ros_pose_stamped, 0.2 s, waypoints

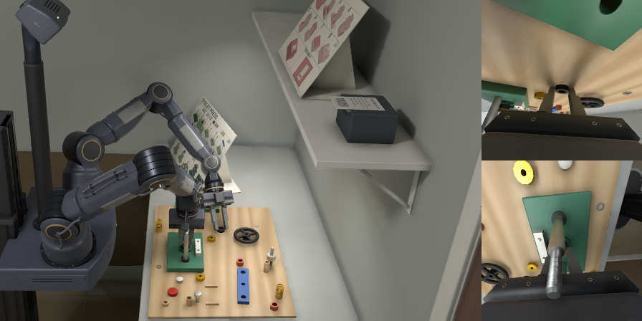R 408 -25 62, 0 17 -98, -100 0 0, 20. L 534 112 26, 17 -65 -74, 97 25 -1, 27. Base. Camera 354 -1588 1190, 12 88 -47, 99 -9 8
right_pose: {position: {x: 0.4084, y: -0.0246, z: 0.0623}, orientation: {x: -0.703, y: 0.705, z: 0.062, w: 0.062}}
right_gripper: {position: 0.0199}
left_pose: {position: {x: 0.5344, y: 0.1118, z: 0.0256}, orientation: {x: 0.569, y: 0.740, z: -0.221, w: 0.282}}
left_gripper: {position: 0.0268}
base: {forward: 0.0000, left: 0.0000, turn_left: 0.000}

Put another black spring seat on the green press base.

right_pose: {position: {x: 0.4082, y: -0.0245, z: 0.0617}, orientation: {x: -0.703, y: 0.706, z: 0.062, w: 0.062}}
right_gripper: {position: 0.0299}
left_pose: {position: {x: 0.5345, y: 0.1115, z: 0.0259}, orientation: {x: 0.569, y: 0.740, z: -0.220, w: 0.282}}
left_gripper: {position: 0.0218}
base: {forward: -0.0001, left: -0.0001, turn_left: 0.000}
